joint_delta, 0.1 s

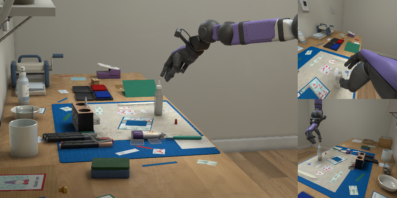R joints -42 -2 91 11 -43 43, 387 333 888, 2 49 -87, 100 -4 0, 38, tips 15 21 122, 23 74 123, 6 74 122, -9 31 78, -18 32 70. Torso joints 512. Camera -1268 766 1240, 95 -21 -25, -21 -98 2

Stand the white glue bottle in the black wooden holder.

R488518451506532509501t500501499i500500500m500500500r500500500l501500500
